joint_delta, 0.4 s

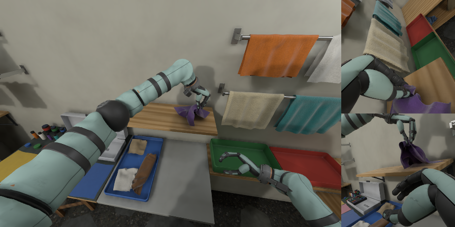R joints 3 44 -12 112 126 -51 6, 378 -153 322, -16 91 -39, 90 30 32, 28, tips 13 19 104, 18 60 105, 3 60 105. L joints 87 18 -48 51 107 -82 -2, 590 -56 450, 8 1 -100, -35 94 -2, 0, tips 14 -32 106, 18 -43 106, 3 -38 106. Torso joints 400. Base. Head 9 36. Camera 86 11 768, 80 12 -59, 15 -99 0

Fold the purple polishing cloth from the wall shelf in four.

R484395508419623438421499t500500500i500500500m500500500 L498534514536553446526500t503465482i497521489m502511493 B500500500 E500500
